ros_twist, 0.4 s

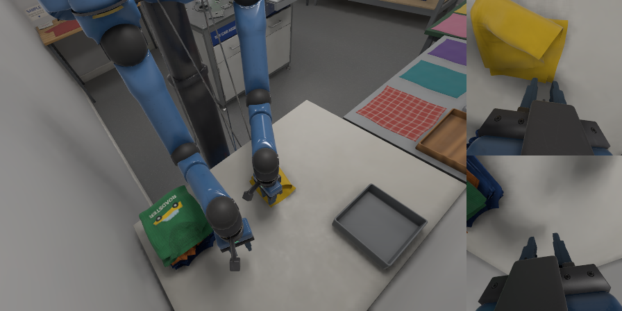R 548 -277 91, 10 0 -99, 35 94 4, 35. L 463 -84 45, 0 0 -100, 99 -11 0, 28. Base. Camera 760 -329 796, -56 28 -78, 61 77 -16

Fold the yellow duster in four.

right_twist: {linear: {x: 0.000, y: 0.000, z: 0.000}, angular: {x: 0.00, y: 0.00, z: 0.00}}
right_gripper: {position: 0.035}
left_twist: {linear: {x: 0.002, y: -0.002, z: -0.007}, angular: {x: 0.00, y: 0.00, z: 0.00}}
left_gripper: {position: 0.028}
cmd_vel: {linear: {x: 0.000, y: 0.000}, angular: {z: 0.000}}
